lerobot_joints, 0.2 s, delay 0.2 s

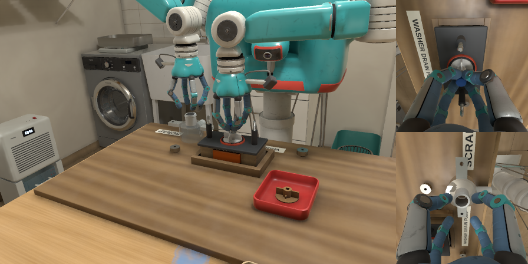R joints 116 50 -111 121 -74 58 128, 372 -144 121, 1 -1 -100, -70 72 -1, 44, tips 0 -28 123, 28 0 123, 0 28 123, -29 0 123. L joints 89 25 -74 84 -90 89 120, 458 18 108, 0 0 -100, 73 69 0, 9, tips 0 9 122, 10 0 122, 0 -14 123, -12 0 123. Torso joints 417. Base. Camera 1098 285 383, -80 -45 -38, -47 88 -7
{"right_j1.pos": 116.0, "right_j2.pos": 50.2, "right_j3.pos": -110.6, "right_j4.pos": 120.6, "right_j5.pos": -73.8, "right_j6.pos": 57.6, "right_j7.pos": 127.5, "right_grip.pos": 35, "right_thumb_x.pos": 0.0, "right_thumb_y.pos": -28.5, "right_thumb_z.pos": 123.2, "right_index_x.pos": 28.4, "right_index_y.pos": 0.0, "right_index_z.pos": 123.1, "right_middle_x.pos": 0.0, "right_middle_y.pos": 28.5, "right_middle_z.pos": 123.0, "right_ring_x.pos": -28.8, "right_ring_y.pos": 0.0, "right_ring_z.pos": 122.8, "left_j1.pos": 89.2, "left_j2.pos": 25.0, "left_j3.pos": -74.2, "left_j4.pos": 84.0, "left_j5.pos": -90.0, "left_j6.pos": 88.6, "left_j7.pos": 119.6, "left_grip.pos": 8, "left_thumb_x.pos": 0.0, "left_thumb_y.pos": 8.8, "left_thumb_z.pos": 121.9, "left_index_x.pos": 9.7, "left_index_y.pos": 0.0, "left_index_z.pos": 122.5, "left_middle_x.pos": 0.0, "left_middle_y.pos": -14.1, "left_middle_z.pos": 123.0, "left_ring_x.pos": -11.9, "left_ring_y.pos": 0.0, "left_ring_z.pos": 122.6, "t1.pos": 417.0, "forward.pos": 0.0, "left.pos": 0.0, "turn_left.pos": 0.0}

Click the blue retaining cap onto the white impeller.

{"right_j1.pos": 116.0, "right_j2.pos": 50.2, "right_j3.pos": -110.6, "right_j4.pos": 120.6, "right_j5.pos": -73.8, "right_j6.pos": 57.6, "right_j7.pos": 127.6, "right_grip.pos": 35, "right_thumb_x.pos": 0.0, "right_thumb_y.pos": -28.4, "right_thumb_z.pos": 123.1, "right_index_x.pos": 29.1, "right_index_y.pos": 0.0, "right_index_z.pos": 123.0, "right_middle_x.pos": 0.0, "right_middle_y.pos": 29.1, "right_middle_z.pos": 123.0, "right_ring_x.pos": -28.9, "right_ring_y.pos": 0.0, "right_ring_z.pos": 122.7, "left_j1.pos": 88.7, "left_j2.pos": 24.9, "left_j3.pos": -74.6, "left_j4.pos": 84.0, "left_j5.pos": -90.5, "left_j6.pos": 88.1, "left_j7.pos": 119.6, "left_grip.pos": 0, "left_thumb_x.pos": -1.0, "left_thumb_y.pos": -4.0, "left_thumb_z.pos": 114.2, "left_index_x.pos": -12.4, "left_index_y.pos": -4.0, "left_index_z.pos": 107.5, "left_middle_x.pos": -3.0, "left_middle_y.pos": 15.9, "left_middle_z.pos": 101.0, "left_ring_x.pos": 16.1, "left_ring_y.pos": -3.0, "left_ring_z.pos": 101.6, "t1.pos": 417.0, "forward.pos": 0.1, "left.pos": 0.0, "turn_left.pos": 0.0}
